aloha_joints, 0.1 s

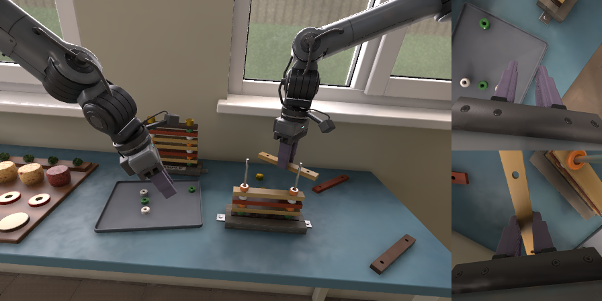R joints 72 16 -111 94 -64 -18 115, 374 -51 127, -2 1 -100, -79 62 2, 21. L joints 47 72 -111 120 -13 -21 -136, 251 241 106, 19 -40 -90, -91 -42 0, 30. Torso joints 556. Base. Camera -188 110 429, 89 0 -45, 4 -100 6
[0.818, 1.265, -1.929, 2.100, -0.219, -0.364, -2.378, 0.32, 1.256, 0.274, -1.945, 1.634, -1.124, -0.313, 2.005, 0.22, 0.556, 0.000, 0.000, 0.000]

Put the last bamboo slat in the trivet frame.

[0.794, 1.323, -1.931, 2.010, -0.188, -0.232, -2.444, 0.32, 1.301, 0.255, -1.936, 1.730, -1.179, -0.300, 1.955, 0.00, 0.556, 0.000, 0.000, 0.000]
